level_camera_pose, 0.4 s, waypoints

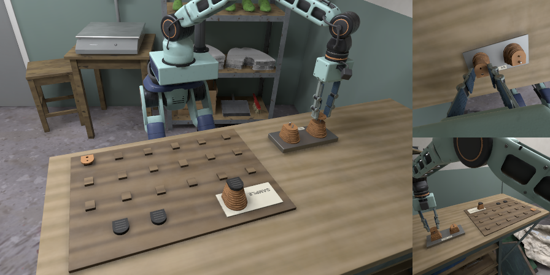R 401 483 886, 1 100 0, -94 1 -33, 36. Base. Camera 1407, 1 56 83, 100 -2 0
R600621471501600500406501467036 B500500500

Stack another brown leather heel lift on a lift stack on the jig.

R600623472501600500406501467028
